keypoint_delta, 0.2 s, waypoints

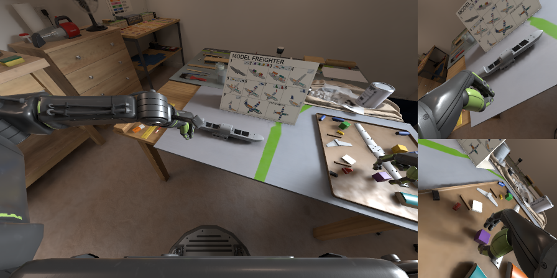R 663 484 241, 0 100 -1, -10 1 99, 42, tips 15 18 124, 23 75 125, 6 76 126, -10 41 66, -22 39 59. L -80 393 354, 0 100 0, -32 0 -95, 0, tips 15 -41 124, 24 -49 125, 6 -50 125, -10 -41 61, -21 -40 55. Base. Head 0 49. Camera 535, 0 76 65, 100 0 0

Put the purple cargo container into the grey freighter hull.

R500504499499499505500499496t500500500i500500500m500500500r500500500l500500500 L500500500t500496499i499502499m500502499r500500500l500501500 B500500500
